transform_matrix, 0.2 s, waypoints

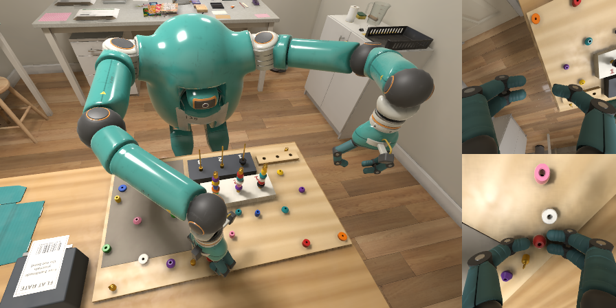R 643 -70 12, 0 0 -100, 80 61 0, 23, tips 0 -21 130, 12 19 131, -12 19 131. L 557 331 172, 0 2 -100, -42 -91 -1, 37, tips 0 28 129, 12 -26 131, -12 -26 130. Base. Camera 840 -95 622, -65 20 -74, 24 97 5
right matrix: -0.606 0.796 0.004 0.643 0.796 0.606 0.001 -0.070 -0.002 0.003 -1.000 0.012; gripper: 0.023; thumb: 0.000 -0.021 0.130; index: 0.012 0.019 0.131; middle: -0.012 0.019 0.131
left matrix: 0.908 -0.419 -0.001 0.557 -0.419 -0.908 0.015 0.331 -0.007 -0.014 -1.000 0.172; gripper: 0.037; thumb: 0.000 0.028 0.129; index: 0.012 -0.026 0.131; middle: -0.012 -0.026 0.130
base: 0.000 0.000 0.000

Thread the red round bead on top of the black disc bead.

right matrix: -0.606 0.795 0.004 0.643 0.795 0.606 0.001 -0.069 -0.002 0.004 -1.000 0.010; gripper: 0.017; thumb: 0.000 -0.019 0.130; index: 0.012 0.014 0.131; middle: -0.012 0.014 0.131
left matrix: 0.908 -0.419 -0.001 0.557 -0.419 -0.908 0.015 0.331 -0.007 -0.013 -1.000 0.172; thumb: 0.000 0.028 0.130
